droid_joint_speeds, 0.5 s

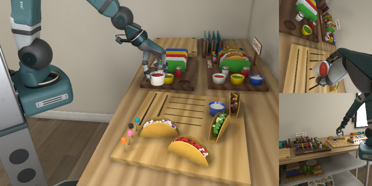R joints 35 2 134 7 -33, 414 -255 149, -12 -32 -94, 98 -15 -8, 33, tips 15 14 124, 15 80 126, 7 44 63. Torso joints 618. Base. Camera -62 -893 495, 47 75 -46, 83 -55 -6

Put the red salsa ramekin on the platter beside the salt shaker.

[-0.52, 0.06, 0.04, -0.10, 0.02, 0.81, 0.000, 0.000, 0.000, 0.000, 0.000, 0.000, 0.000, 0.000, 0.000, 0.000, 0.000, 0.000, 0.000]
